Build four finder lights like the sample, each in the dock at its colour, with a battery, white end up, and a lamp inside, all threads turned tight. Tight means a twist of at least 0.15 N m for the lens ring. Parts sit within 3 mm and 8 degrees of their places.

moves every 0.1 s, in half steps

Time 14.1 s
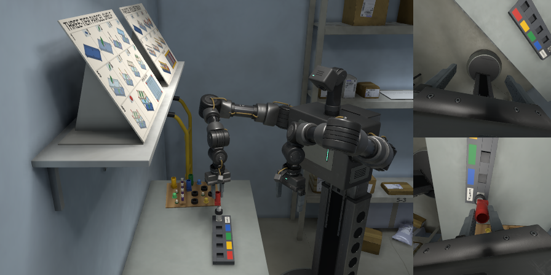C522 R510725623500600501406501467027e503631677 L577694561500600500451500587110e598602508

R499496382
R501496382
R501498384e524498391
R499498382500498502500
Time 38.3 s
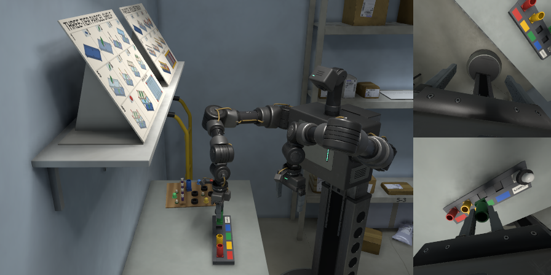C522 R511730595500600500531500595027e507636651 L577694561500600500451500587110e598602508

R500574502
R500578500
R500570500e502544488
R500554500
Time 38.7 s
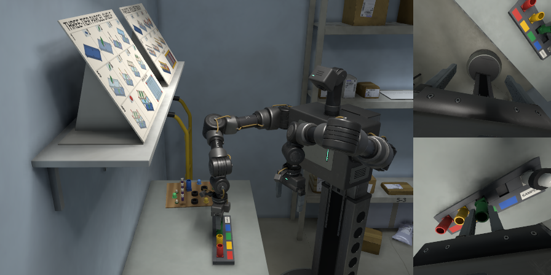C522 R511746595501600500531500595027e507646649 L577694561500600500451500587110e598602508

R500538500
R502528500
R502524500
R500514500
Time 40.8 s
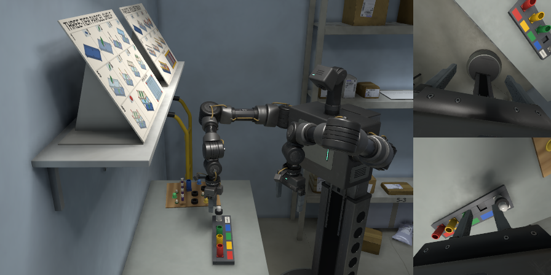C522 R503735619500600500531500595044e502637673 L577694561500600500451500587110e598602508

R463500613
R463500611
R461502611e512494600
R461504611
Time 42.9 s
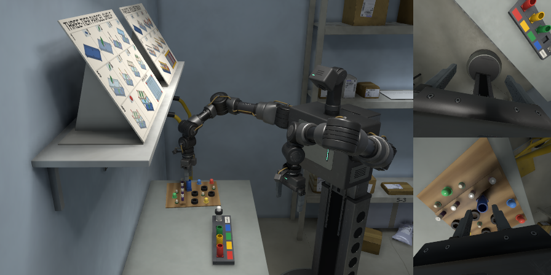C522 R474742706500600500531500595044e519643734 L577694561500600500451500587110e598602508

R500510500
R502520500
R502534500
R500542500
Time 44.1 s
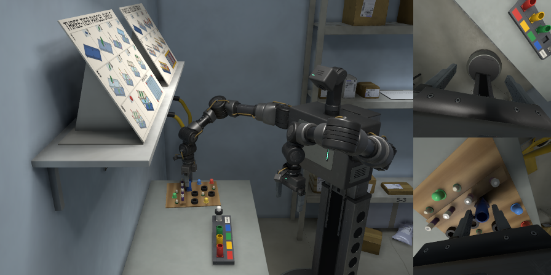C522 R474752706500600500531500595044e517648732 L577694561500600500451500587110e598602508

hold
hold
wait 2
R500500500500500500495
R500492500
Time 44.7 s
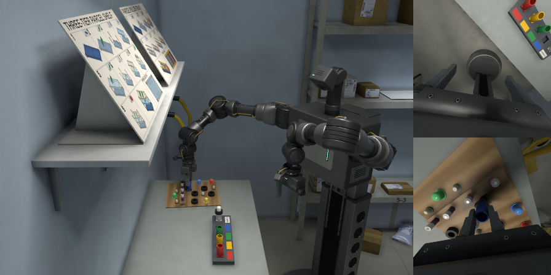C522 R474752706500600500531500595027e517648732 L577694561500600500451500587110e598602508

R500476500
R500452500
R500428498
R504418489
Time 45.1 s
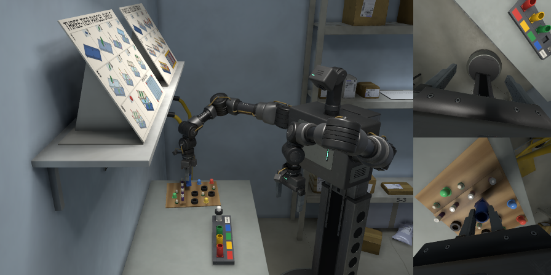C522 R474742706500600500531500595027e519644734 L577694561500600500451500587110e598602508

R511426472500502500500
R522446447500504500500
R533462419500506498500
R541472398500506498500
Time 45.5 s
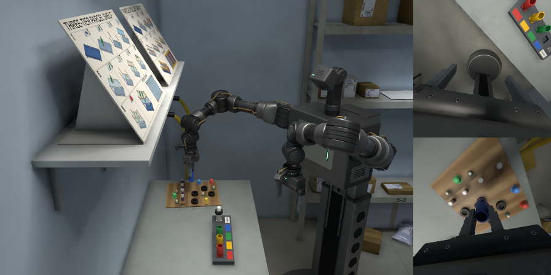C522 R477732697500600500533500594027e519640735 L577694561500600500451500587110e598602508

R543480386500506498500
R546484384500508500500
R546486384500508500500
R548488385500508500500e463480424
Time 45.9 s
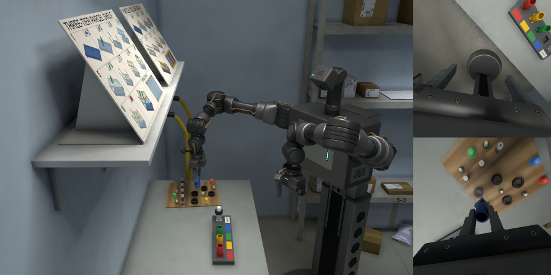C522 R487728672500600500539500592027e513639724 L577694561500600500451500587110e598602508

R546488384498508500500e465470416
R546486384498508500500e467474413
R545486386500506498500e470482409
R545488386500506498500e473488404
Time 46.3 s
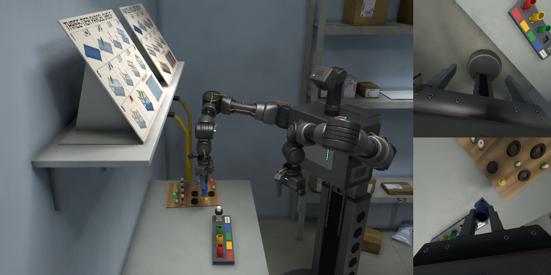C522 R496726649500600500543500590027e506634707 L577694561500600500451500587110e598602508

R545490386500508500500e478486398
R546492384498508500500e484478385
R546492384500506500500e491476384
R545496388500506500500e496488387
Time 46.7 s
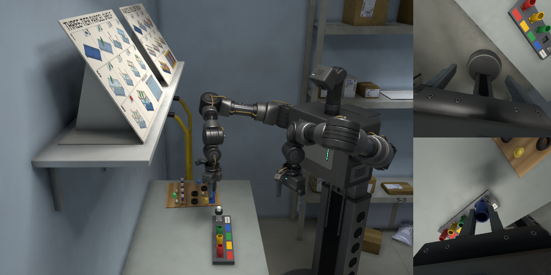C522 R505724627500600500547500588027e503630685 L577694561500600500451500587110e598602508

R543502396500506500500e500504398
R534508415498506500500e503510417
R520516445498504500500e505512442
R511516472
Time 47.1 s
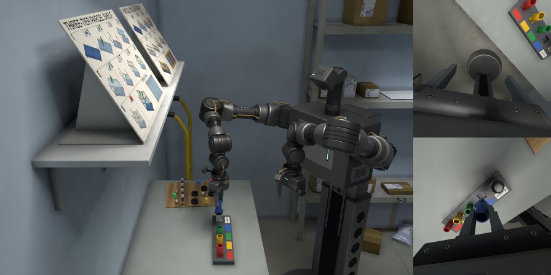C522 R511726612500600500550500586027e503631667 L577695561500600500451500587110e598602508

hold
hold
R500500500
hold
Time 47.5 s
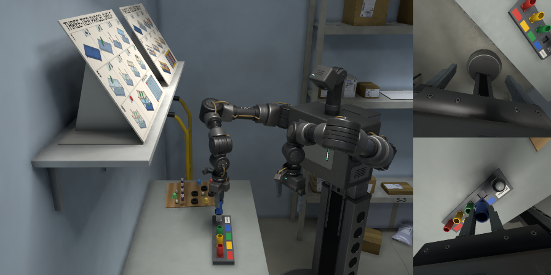C522 R512727611500600500550500586027e504632666 L577694561500600500451500587110e598602508

R500502500
R500514502
R502530502
R502556502
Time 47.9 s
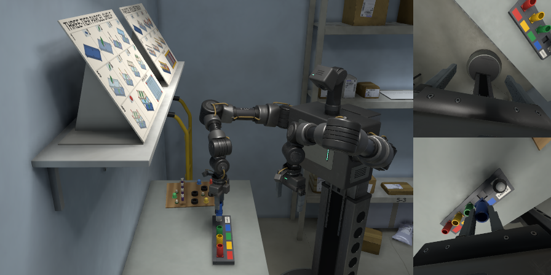C522 R512731611500600500550500586027e503634666 L577694561500600500451500587110e598602508

R500576500500502500500
R500580500
R500570500
R500552502
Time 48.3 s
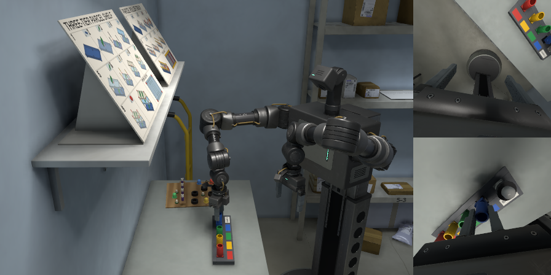C522 R512746611501600500551500586027e503645664 L577694561500600500451500587110e598602508

R502538500
R500528500
R502524500
R500514500
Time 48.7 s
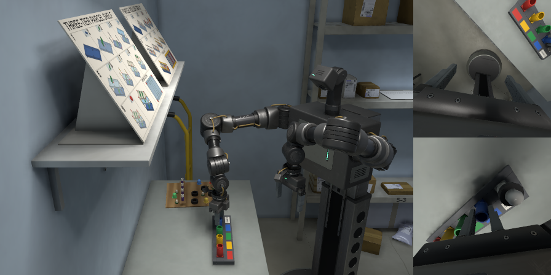C522 R512751611500600500551500586027e503650663 L577694561500600500451500587110e598602508

hold
hold
R500500500500500500510
R500500500500500500509
hold
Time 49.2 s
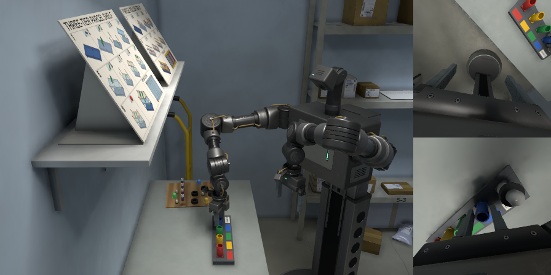C522 R512751611500600500551500586037e503650663 L577694561500600500451500587110e598602508

hold
R500496500
R500484500
R500466500e498468500
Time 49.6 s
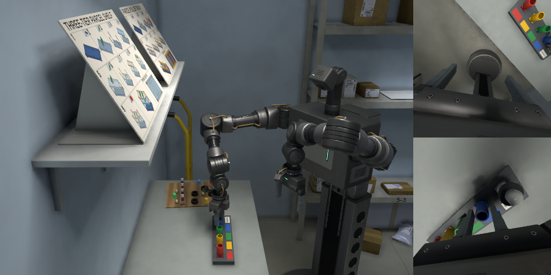C522 R512750611500600500551500586036e503650663 L577694561500600500451500587110e598602508

R500440500
R500420502
R492422513
R480440529
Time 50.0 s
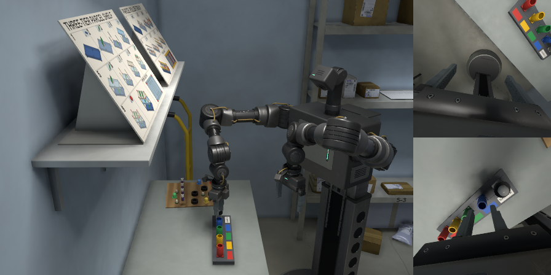C522 R511736613500600499551501586036e503639665 L577694561500600500451500587110e598602508

R459468558
R441486581
R431502597
R429510601e502498590
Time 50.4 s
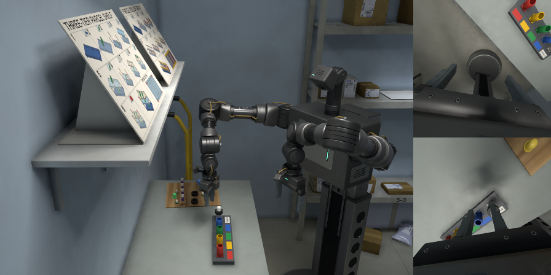C522 R499733628500600500551500586036e502636681 L577694561500600500451500587110e598602508

R429514599e506500580
R427516598
R427518598
R429520601
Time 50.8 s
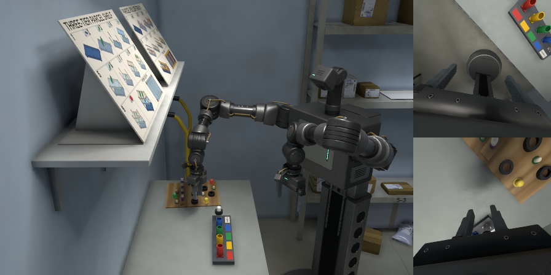C522 R487736645501600499551500586036e504637696 L577694561500600500451500587110e598602508

R429520601
R429520601e510506543
R432522593e510512536
R441526581e507526526
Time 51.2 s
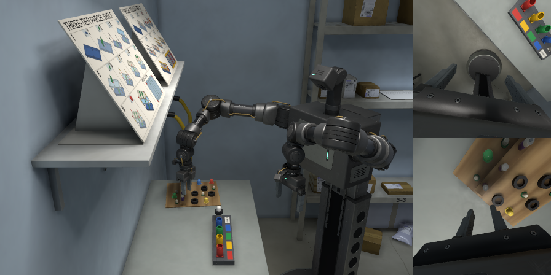C522 R471741667501600500551500586036e506639706 L577695561500600500451500587110e598602508

R457528559e504536521
R473524536e501522508
R489518516
hold
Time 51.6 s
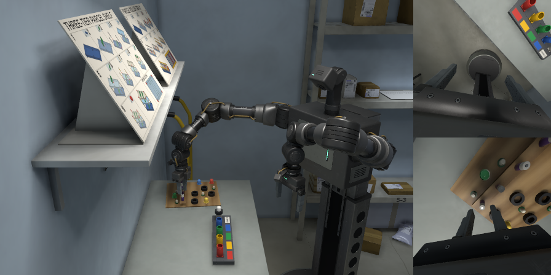C522 R466745674501600499551500586036e506644708 L577694561500600500451500587110e598602508

hold
hold
hold
R500510500
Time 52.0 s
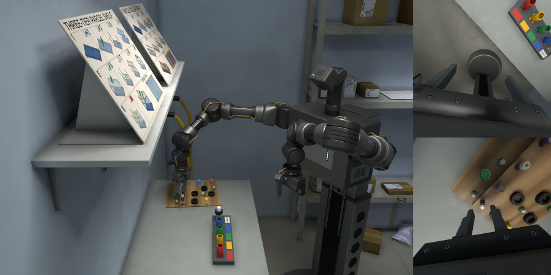C522 R466745674500600500551500586036e506644708 L577694561500600500451500587110e598602508

R502520500
R502528500
R500524500
R500514500
